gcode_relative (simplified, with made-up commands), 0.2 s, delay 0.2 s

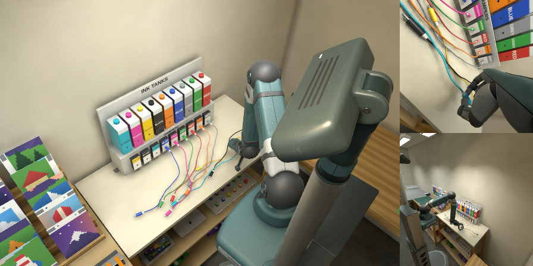R 395 -293 35, -7 -46 -88, 99 -14 0, 2, tips 18 34 106, 19 57 107, 7 45 63. Base. Camera -111 531 1197, 46 -50 -74, -73 -68 1

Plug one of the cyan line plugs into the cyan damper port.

G91 G1 X-2.2 Y-15.2 Z3.9 A0.0 B0.0 C-1.6 S0.0
